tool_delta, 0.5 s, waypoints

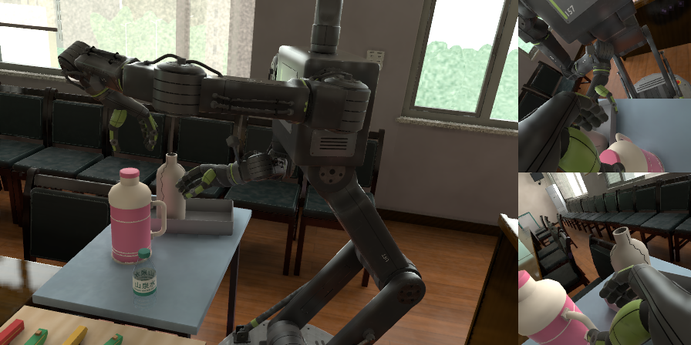R -166 496 1103, -76 53 -38, -46 -1 89, 45, tips 15 17 124, 21 77 125, 4 77 125, -13 77 122, -28 79 109. L -270 340 989, 1 100 0, -88 1 -48, 61, tips 15 -9 124, 21 -84 125, 4 -84 126, -12 -85 122, -28 -87 109. Base. Camera 670, 3 36 93, 100 -8 0

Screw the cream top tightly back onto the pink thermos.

done
